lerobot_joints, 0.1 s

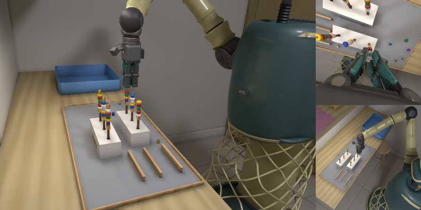R joints 151 31 29 118 -48 -58 52, 626 -193 200, 0 0 -100, -11 -99 0, 14. Torso joints 538. Camera 1023 678 499, -48 -79 -38, -87 50 6
{"j1.pos": 151.2, "j2.pos": 31.2, "j3.pos": 28.8, "j4.pos": 118.4, "j5.pos": -48.1, "j6.pos": -57.6, "j7.pos": 52.4, "grip.pos": 13, "t1.pos": 538.2}

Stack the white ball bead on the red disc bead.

{"j1.pos": 150.8, "j2.pos": 31.0, "j3.pos": 28.6, "j4.pos": 118.6, "j5.pos": -48.3, "j6.pos": -57.0, "j7.pos": 52.6, "grip.pos": 0, "t1.pos": 538.2}
